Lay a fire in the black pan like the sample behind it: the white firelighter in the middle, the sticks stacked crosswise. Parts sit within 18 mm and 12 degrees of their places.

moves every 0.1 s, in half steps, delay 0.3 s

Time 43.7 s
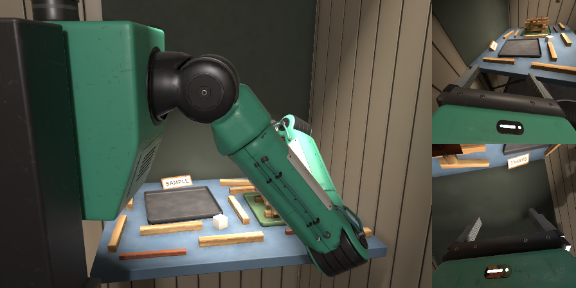C514 R524565532448531580415487449110e559588404 L383596508583524550543531415110e294572399

R422532480481482484500e531470529
R420542472478482481500e536462532
R423554461475482478500e540454532
R430562451472484474500e542448532
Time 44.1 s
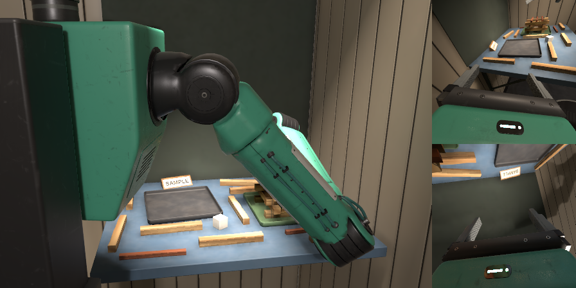C514 R513569530443541571419488443110e562585408 L383596508583524550543531415110e294572399

R444570441472486473500e541444530
R462574432471488471500e542442526
R481578424471492469500e541442522
R499576421471496469500e538440517
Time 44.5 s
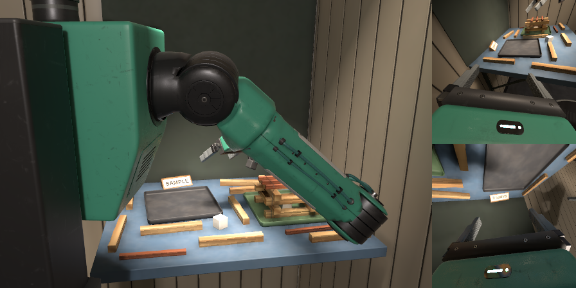C514 R497581522445562555424490435110e570576414 L383596508583524550543531415110e294572399

R512570422473498470500e533442514
R523564425477500471500e529446508
R530556427480502474500e526452503
R532544435483502478500e521456502
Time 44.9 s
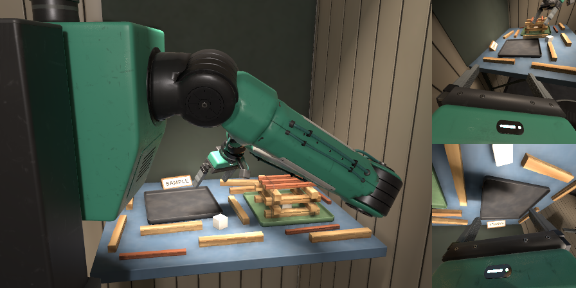C514 R494597507459583538425493434110e579564418 L383596508583524550543531415110e294572399

R531534446486502481500e516466500
R526524460490504486500e510476499
R517516472491504490500e509484502
R508506485
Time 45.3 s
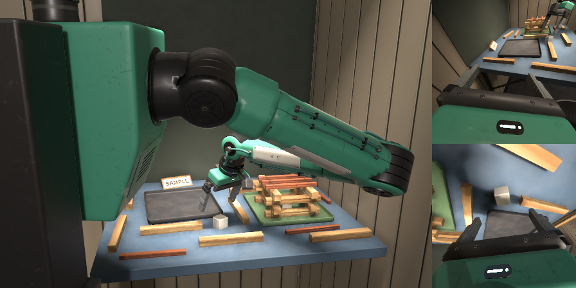C514 R500608493475593526424498435110e585553418 L383596508583524550543531415110e294573399

hold
hold
hold
hold
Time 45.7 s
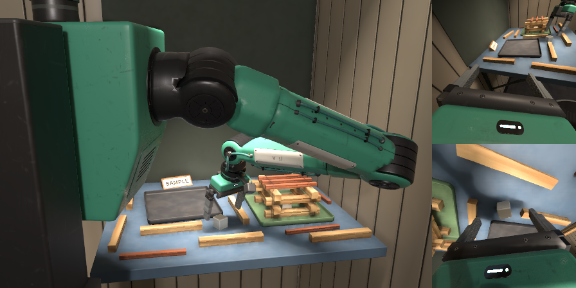C514 R503611489481596522422499437110e586549419 L383596508583524550543531415110e294572399

hold
R499498496
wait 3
R496516501500498500460
R491532505502496499460
R489538507502496499460
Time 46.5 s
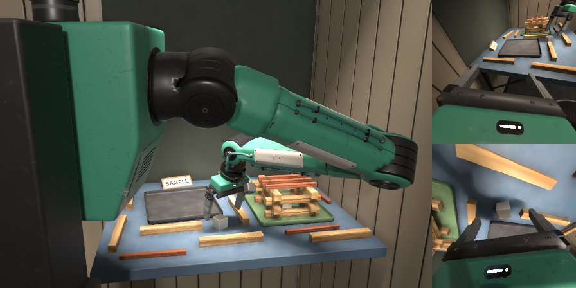C514 R503611488481596522422499437110e586549418 L383596508583524550543531415110e294572399

R493532506
R497520503
R498510501
R500504500
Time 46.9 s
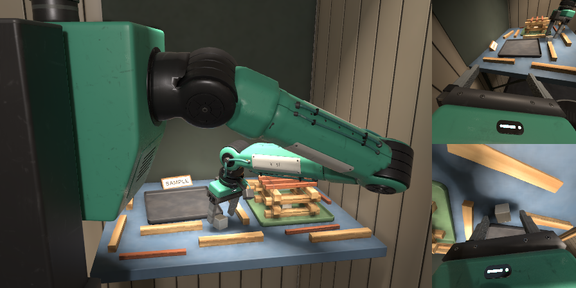C514 R502616489481596522424500435064e585552419 L383596508583524550543531415110e294572399

hold
hold
R499498498500500500473
hold
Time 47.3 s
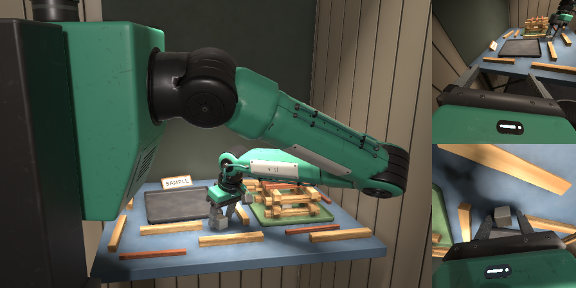C514 R501619490481596523424500435056e584554420 L383596508583524550543531415110e294572399

hold
hold
R499496498
R499484498500500500495
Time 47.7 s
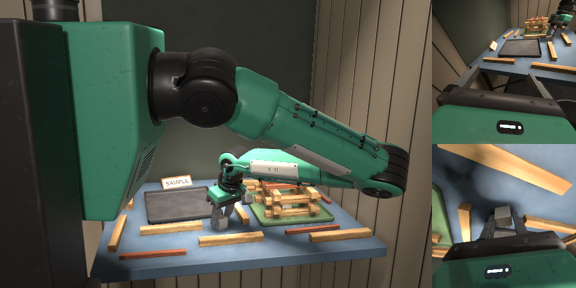C514 R501620490481596522424500435033e584554420 L383596508583524550543531415110e294572399

R498468501
R492456508500506500500
R484452519500510500500
R476464525500512500500
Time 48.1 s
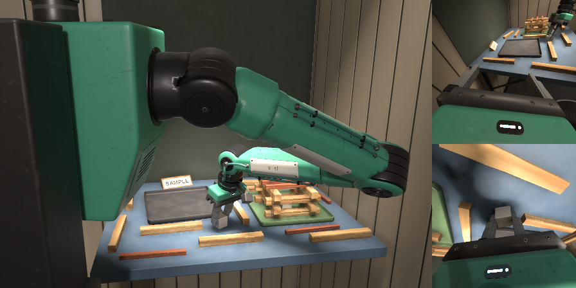C514 R501618490481596522424500435033e584554420 L383596508583524550543531415110e294572399

R473478528500510500500
R482490517500506500500
R493494506
hold
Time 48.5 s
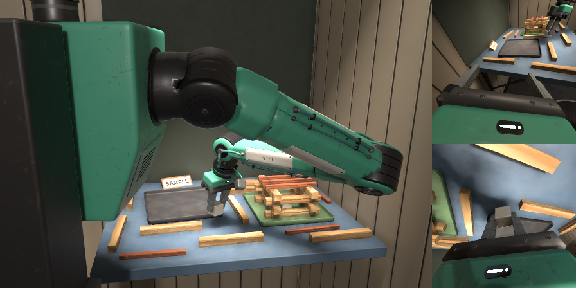C514 R498610494482596523420500441033e582555424 L383596508583524550543531415110e294572399

hold
R485496514500506500500
R470494535500512500500
R453494555500516500500
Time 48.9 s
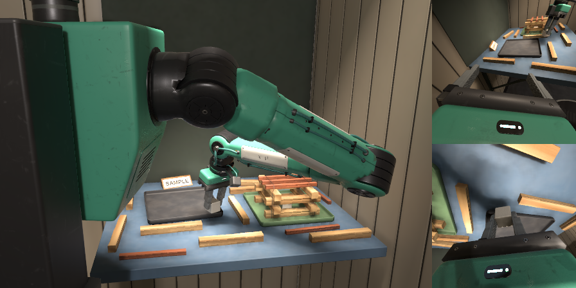C514 R496609496483596524419500442033e580557427 L383596508583524550543531415110e294572399

R443494565500520500500
R437498571500522500500
R435500574502522499500
R435504574502522499500
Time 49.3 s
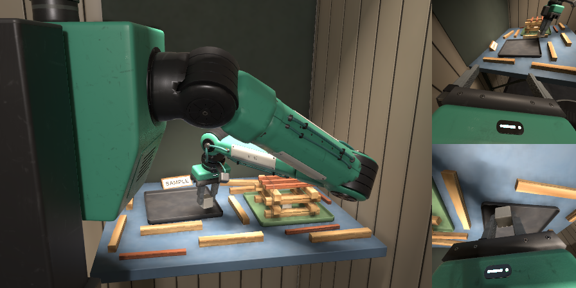C514 R489608504485596525414499449033e575562434 L383596508583524550543531415110e294572399

R439510571500524500500
R446520561501522502500
R457530547502518501500
R476536525502512499500
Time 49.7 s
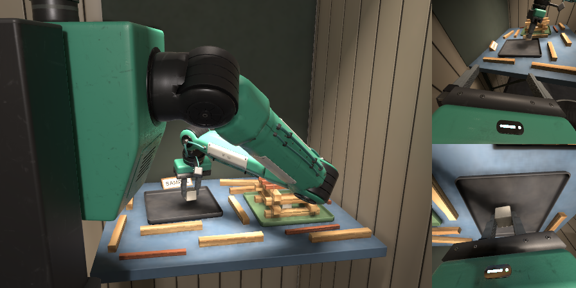C514 R476609520489596527407500464033e559571450 L383596508583524550543531415110e294572399

R494538508
R502530499
R503518497
R501506498
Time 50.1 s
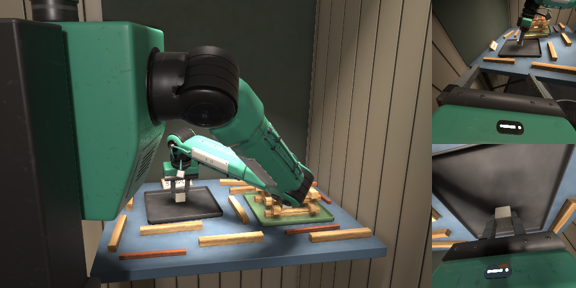C514 R468615529492596528403500475033e546576458 L383596508583524550543531415110e294572398

hold
hold
R501502498
R501498498501502502523
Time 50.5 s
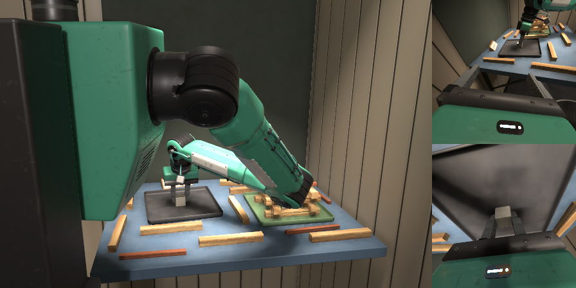C514 R468618529493596528403500475033e546577457 L383596508583524550543531415110e294572398

L501498498
hold
hold
R501494498
R503478495500498500500
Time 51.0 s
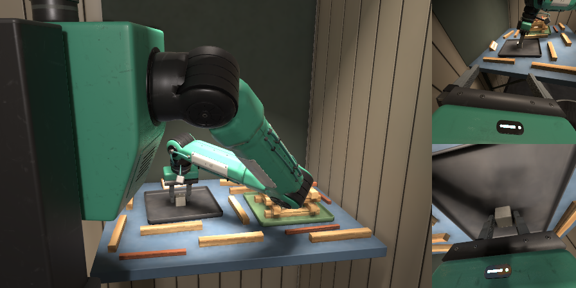C514 R468618529493596528403500476054e546577457 L383596508583524550543531415110e294573398

R504460493500494500500
R503450487502486501500
R503452481502476501500
R504464470504468501500
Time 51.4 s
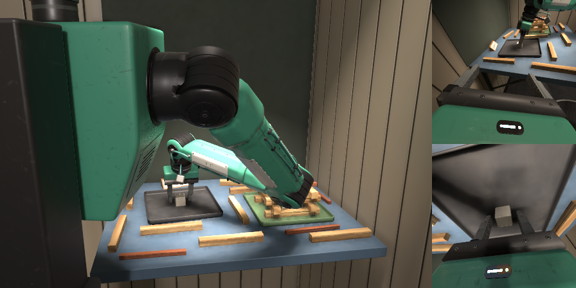C514 R468617529492596528403500475056e546577457 L383596508583524550543531415110e294572398

R506476461504464501500
R505484457504462501500
R506488455504462501484
R506490455505462503500
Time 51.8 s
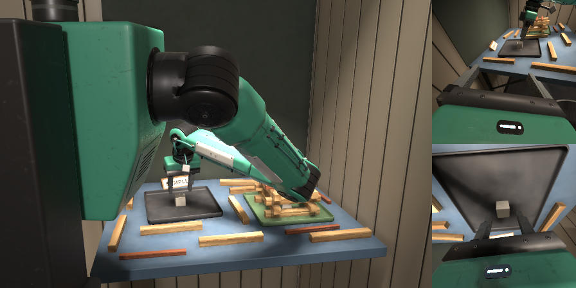C514 R469608525488595529408500461056e551573457 L383596508583524550543531415110e294572398

R506492455505462503500
R506492455504462501500
R506494453502462501500
R506494453502462501500
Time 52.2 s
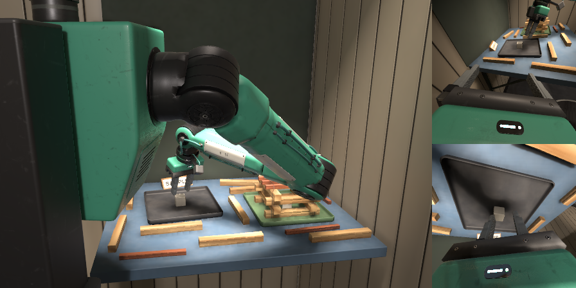C514 R470605516479594528422501437040e559569452 L383596508583524550543531415110e294572398

R506494453504462501500
R506494455504462501500
R506496453504462501500
R506498453505464503500
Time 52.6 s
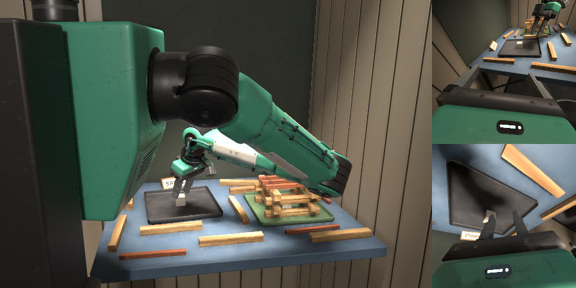C514 R471604507471593523442502418040e566565446 L383596508583524550543531415110e294572398

R506500453505464503500
R503502451504462501500
R501506452504462501500
R498512455504462501500
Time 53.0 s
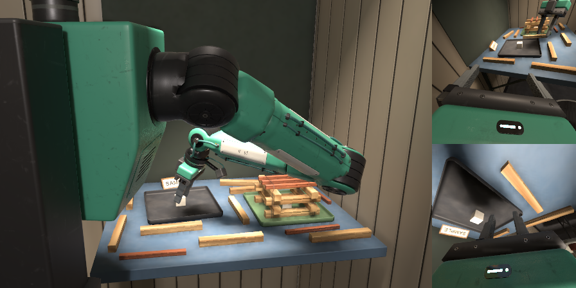C514 R472604497465592518466505406040e572561441 L383596508583524550543531415110e294572398

R495518458504462501500
R492524465502464501500
R491526475502468501500
R490524486502474501500
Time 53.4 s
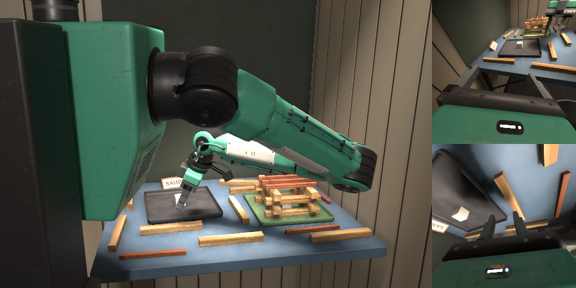C514 R472605488460591511493509401040e576559437 L383596508583524550543531415110e294572398

R492518492502480501500
R495510495502488499500
hold
hold
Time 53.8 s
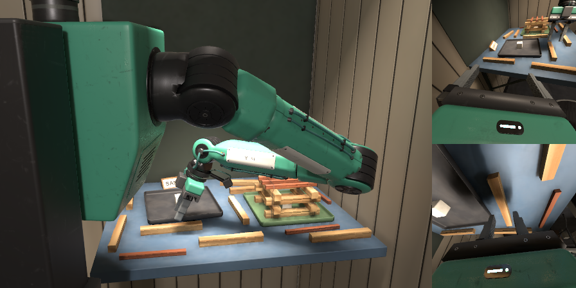C514 R470610483458590503516511402040e576559436 L383596508583524550543531415110e294572399

hold
R494514500
R488530501500498500500
R485536500
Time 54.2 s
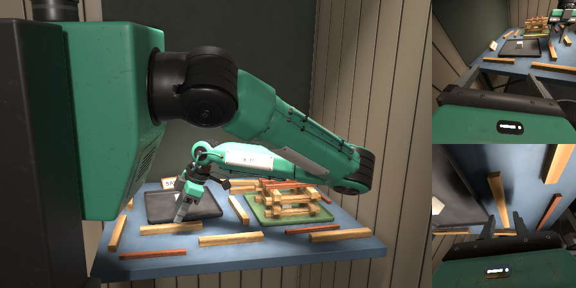C514 R470612482458591501521511403040e575560437 L383596508583524550543531415110e294572399

R487530499500498500500
R491520496
R495510497
R499504498
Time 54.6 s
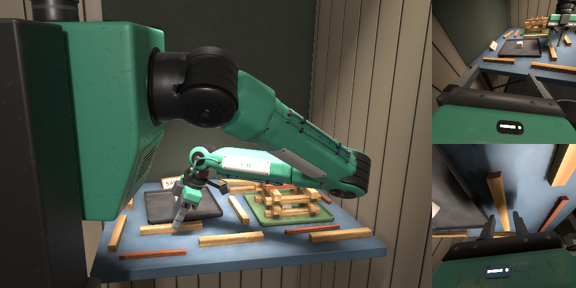C514 R468617483458591501522511403040e573563438 L383596508583524550543531415110e294572399

hold
hold
R499498498500500500460
hold
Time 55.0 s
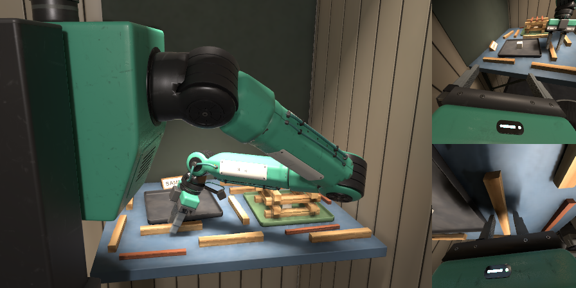C514 R466620483458591501523511403040e571565438 L383596508583524550543531415110e294572399

hold
hold
R501496498
R501486498e504490505
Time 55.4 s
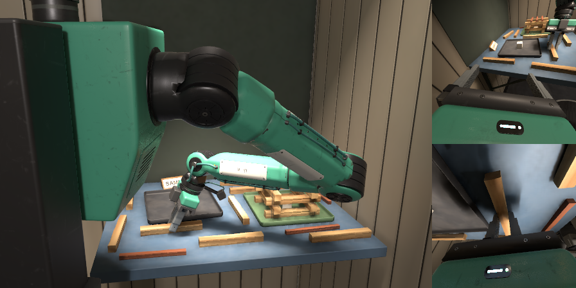C514 R466620483458591501523511403021e571565438 L383596508583524550543531415110e294572398

R501472498e507484509
R503458503
R505452511
R507462525
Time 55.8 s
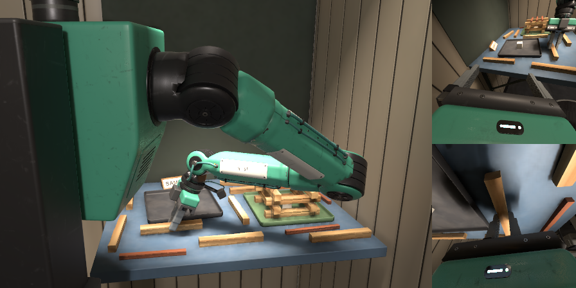C514 R466618482458591501523511403021e572564438 L383596508583524550543531415110e294572398

R506478529500498500500
R504490522
hold
hold
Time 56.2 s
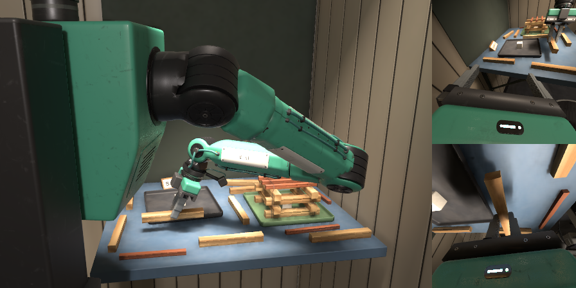C514 R467610486458591500523511403021e573560441 L383596508583524550543531415110e294572398

hold
hold
R504496524
R510494551
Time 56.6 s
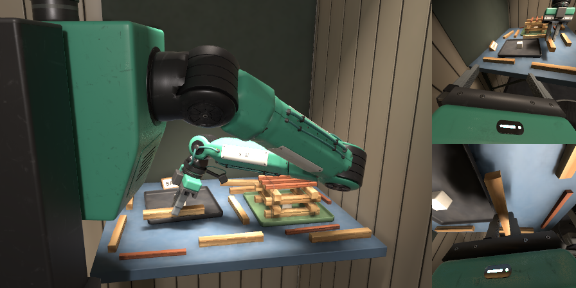C514 R468610488458591500523511403021e572560442 L383596508583524550543531415110e294572398

R516496579500498500500
R517502591
R517512591499498498500
R514524575
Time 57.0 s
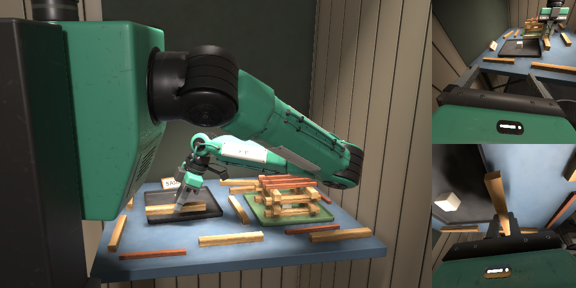C514 R469609495458591500524511403021e571559445 L383596508583524550543531415110e294572398

R508536545
R505540517
R502532499
R501520496
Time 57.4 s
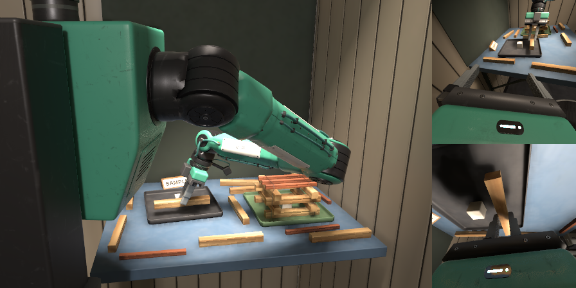C514 R472613513458591498525510404021e566560452 L383596508583524550543531415110e294572398

R499510498
hold
hold
R502500499
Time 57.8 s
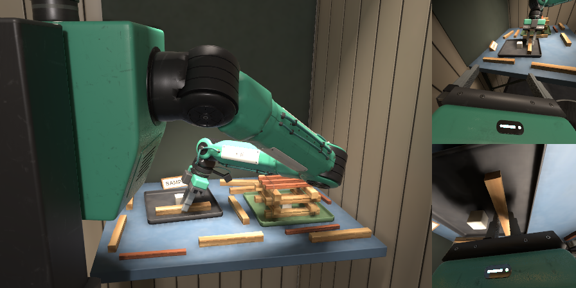C514 R472619513458591499525511404021e565562452 L383596508583524550543531415110e294572398

R502498499500500500519
hold
hold
hold
R501496498
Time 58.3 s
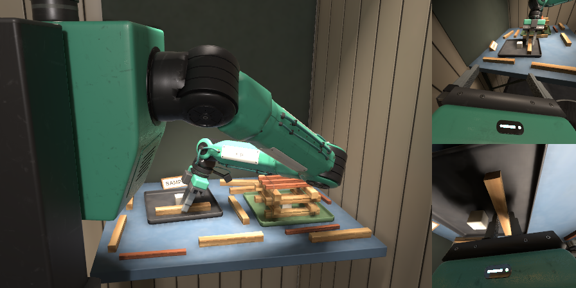C514 R472619514458591499525510404035e565562452 L383596508583524550543531415110e294572398

R505480496
R511460501501502496500
R522442513501504487500
R535436530502508479500
R551446556503512472500
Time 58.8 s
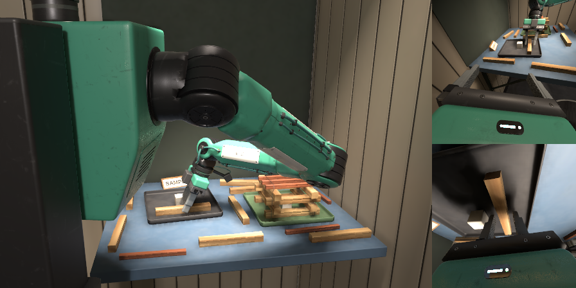C514 R472618513458591499525510404040e565562452 L383596508583524550543531415110e294572398

R559462577504514468500
R564478590505514465500
R565488594504514463500
R566496596504514463500
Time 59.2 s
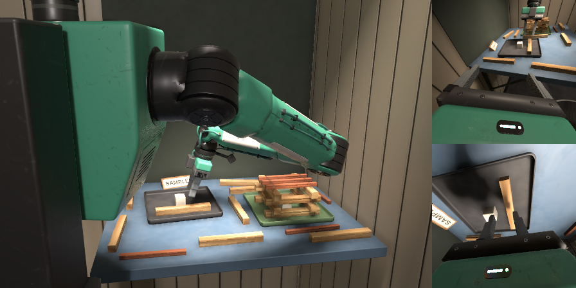C514 R479606520471596502521509403040e566555457 L383596508583524550543531415110e294572398

R566498596504514463500
R565502594505514465500
R565504594505514465500
R567510593504514463500
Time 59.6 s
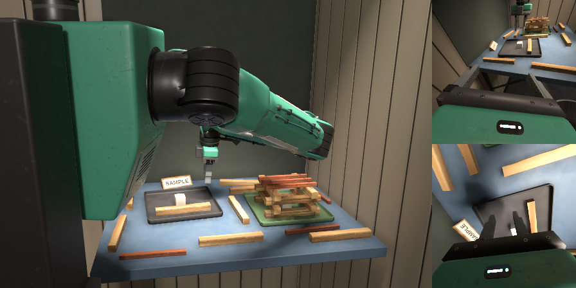C514 R493603540496600507513507401040e559548468 L383596508583524550543531415110e294572398

R568516589504514463500
R566524581505512465500
R562528568506510469500
R554534545505510474500
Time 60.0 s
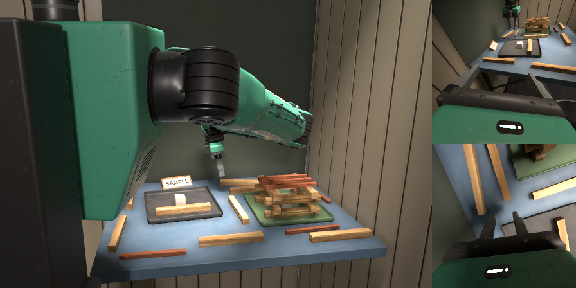C514 R506604560521597508504507400040e549544479 L383596508583524550543531415110e294572398

R542534526505508480500
R524524510
R509508502501500496500
hold
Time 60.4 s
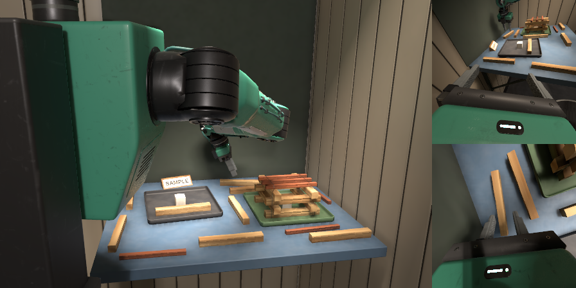C514 R519610575543590508497510401040e536542487 L383596508583524550543531415110e294572398

hold
R512512499502500501500
R525524499
R527530499
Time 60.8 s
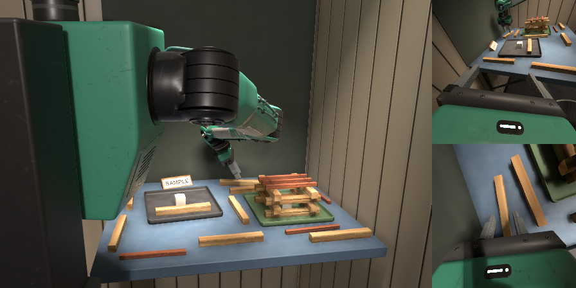C514 R521613576547588508496511401040e532543488 L383596508583524550543531415110e294572398

R519526501502500499500
R510520499
R506510498
hold
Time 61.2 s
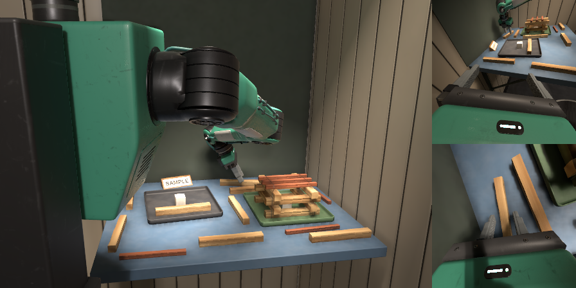C514 R525617577547588508496512401040e533545488 L383596508583524550543531415110e294572398

hold
R501498498500500500460
hold
hold
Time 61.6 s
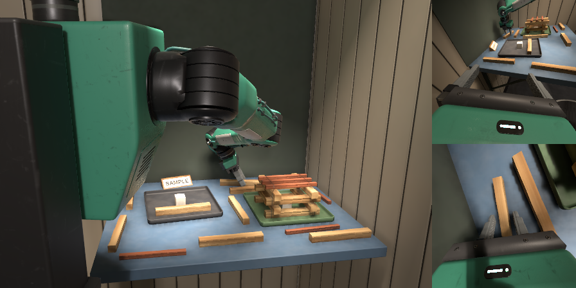C514 R526620577547588509496512401040e532546487 L383596508583524550543531415110e294572398

hold
R501496498
R501484496
R500468494
R490456486500498500500
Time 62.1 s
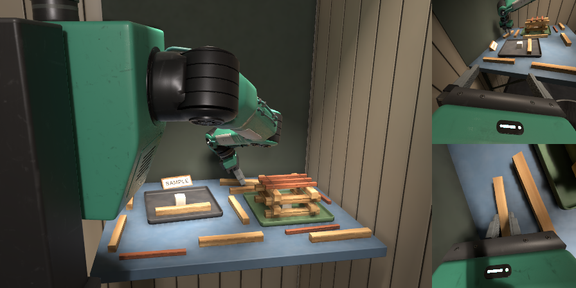C514 R526620577547588509496512401021e532546488 L383596508583524550543531415110e294572398

R478454479500494500500
R468466476500494500500
R467478478498496501500
R477492486
